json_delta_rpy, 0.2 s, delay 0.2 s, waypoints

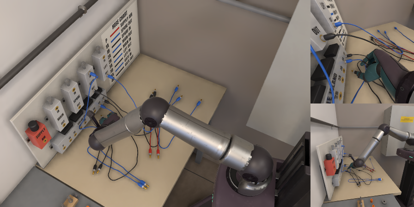R 687 -216 66, 59 -45 -67, -62 -78 -2, 12, tips 15 28 125, 15 65 125, 6 44 75, -10 40 66, -21 39 59. Base. Camera 245 507 1280, 16 -57 -80, -96 -27 0

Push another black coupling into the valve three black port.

{"arm": {"position": {"x": 9.4, "y": -1.6, "z": -7.2}, "rotation": {"roll": 0.2, "pitch": 1.7, "yaw": -1.1}, "grip": 0.13, "thumb": {"thumb_x": 0.1, "thumb_y": -0.1, "thumb_z": 0.0}, "index": {"index_x": -0.7, "index_y": 0.3, "index_z": 0.0}, "middle": {"middle_x": -0.1, "middle_y": -0.2, "middle_z": -0.1}, "ring": {"ring_x": 0.0, "ring_y": 0.0, "ring_z": 0.1}, "little": {"little_x": 0.2, "little_y": 0.0, "little_z": 0.1}}, "base": {"forward": 0.4, "left": -0.1, "turn_left": 0.0}}
